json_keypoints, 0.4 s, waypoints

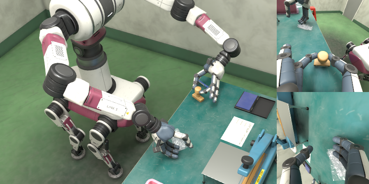R 741 -313 44, 60 22 -77, -72 -26 -64, 55, tips 0 -37 145, 23 35 147, 0 36 146, -23 35 147. L 657 1 62, -30 -81 -50, -94 34 0, 23, tips 0 21 144, 23 -89 140, 0 -19 146, -23 -88 141. Camera 1226 -1113 1268, -46 56 -69, 83 54 -12
{"right": {"points": [668.7, -340.2, 136.1, 768.0, -303.5, 68.3, 713.9, -323.2, 20.0], "thumb": [0.0, -37.3, 145.0], "index": [23.0, 35.3, 146.9], "middle": [0.0, 35.6, 146.5], "ring": [-23.0, 35.4, 146.7]}, "left": {"points": [692.1, 98.7, 122.1, 636.6, 8.4, 62.0, 676.6, -6.2, 61.9], "thumb": [0.0, 21.3, 144.4], "index": [23.0, -89.0, 140.0], "middle": [0.0, -19.0, 146.1], "ring": [-23.0, -87.9, 140.6]}}

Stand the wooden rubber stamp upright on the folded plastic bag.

{"right": {"points": [668.6, -340.3, 136.1, 767.8, -303.6, 68.2, 713.9, -323.3, 20.1], "thumb": [0.0, -36.9, 144.9], "index": [23.0, 35.2, 147.0], "middle": [0.0, 36.0, 146.6], "ring": [-23.0, 35.8, 146.8]}, "left": {"points": [692.1, 98.6, 131.8, 643.6, 5.7, 71.7, 669.6, -3.7, 71.7], "thumb": [0.0, 5.0, 137.7], "index": [23.0, -87.0, 141.3], "middle": [0.0, 5.3, 135.7], "ring": [-23.0, -85.9, 141.6]}}
